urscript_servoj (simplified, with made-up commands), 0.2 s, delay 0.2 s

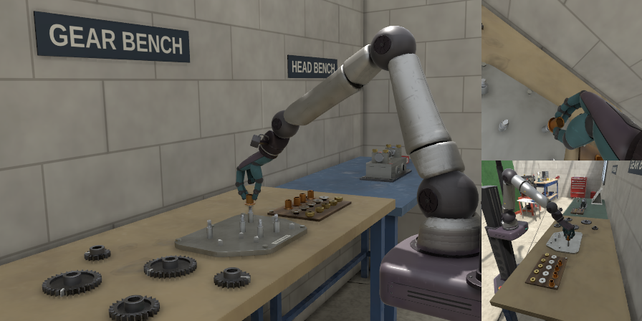R joints 26 27 19 95 -3 23 -9, 621 -75 945, 1 1 -100, 100 -1 1, 14, tips 15 32 124, 24 62 125, 6 60 125, -10 42 56, -22 42 51. Torso joints 599. Base. Camera -200 1017 1241, 61 -78 -14, -79 -61 -3
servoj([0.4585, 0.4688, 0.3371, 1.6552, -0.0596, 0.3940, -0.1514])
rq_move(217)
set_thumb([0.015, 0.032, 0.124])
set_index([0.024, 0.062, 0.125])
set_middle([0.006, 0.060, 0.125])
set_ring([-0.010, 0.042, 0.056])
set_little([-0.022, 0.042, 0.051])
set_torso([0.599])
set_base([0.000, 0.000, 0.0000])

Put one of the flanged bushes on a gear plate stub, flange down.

servoj([0.4593, 0.5317, 0.3299, 1.7098, -0.0611, 0.2681, -0.1646])
rq_move(255)
set_thumb([0.016, 0.042, 0.121])
set_index([0.023, 0.056, 0.123])
set_middle([0.006, 0.056, 0.123])
set_little([-0.021, 0.041, 0.052])
